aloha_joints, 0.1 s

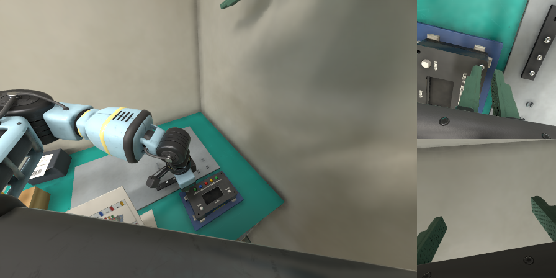R joints 161 2 -137 66 -27 19 -95, 632 53 1461, 76 56 -33, -17 -33 -93, 110. L joints 106 36 -107 125 -97 75 -142, 344 125 949, -1 -1 -100, 78 62 -1, 15. Torso joints 492. Base. Camera 128 11 1417, 69 10 -71, 14 -99 0
[1.849, 0.623, -1.873, 2.173, -1.696, 1.317, -2.481, 0.14, 2.812, 0.032, -2.388, 1.155, -0.465, 0.336, -1.665, 1.00, 0.492, 0.000, 0.000, 0.000]

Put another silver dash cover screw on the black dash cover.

[1.864, 0.737, -1.874, 2.173, -1.682, 1.323, -2.536, 0.14, 2.812, 0.031, -2.388, 1.153, -0.465, 0.337, -1.664, 1.00, 0.492, 0.000, 0.000, 0.000]
